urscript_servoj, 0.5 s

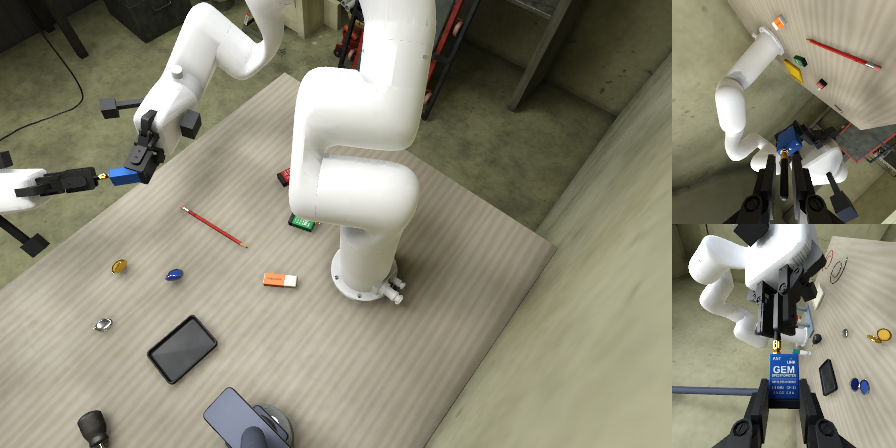R joints -58 42 54 121 39 87 -57, 417 -171 188, -46 89 -5, 20 5 -98, 29. L joints 14 34 9 101 73 88 88, 449 -81 208, -53 -84 -15, 67 -31 -68, 16. Camera -101 -55 757, 31 -37 -88, -76 -65 0
servoj([-1.0143, 0.7299, 0.9465, 2.1053, 0.6727, 1.5111, -0.9981]) # right
rq_move(172) # right
servoj([0.2434, 0.5946, 0.1592, 1.7624, 1.2709, 1.5398, 1.5424]) # left
rq_move(208) # left

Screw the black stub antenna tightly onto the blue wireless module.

rq_move(255) # right
rq_move(252) # left
